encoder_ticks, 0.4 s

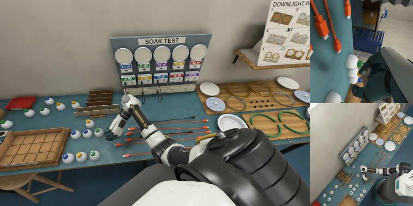R joints 21 0 81 65 -106 -152, 464 -20 70, 42 71 -56, -86 50 0, 14, tips 15 26 125, 15 67 125, 6 43 74, -10 40 66, -22 39 59. Torso joints 438. Base. Head -36 50. Camera 59 -42 717, 52 -38 -77, -59 -81 1
2292,2047,2968,2791,843,314,14,15,26,125,15,67,125,6,43,74,-10,40,66,-22,39,59,438,0,0,2048,1638,2614

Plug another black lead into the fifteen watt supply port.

2292,2047,2969,2792,843,314,14,15,27,125,14,67,125,6,43,75,-10,40,65,-21,39,59,438,-31,-53,2048,1638,2614
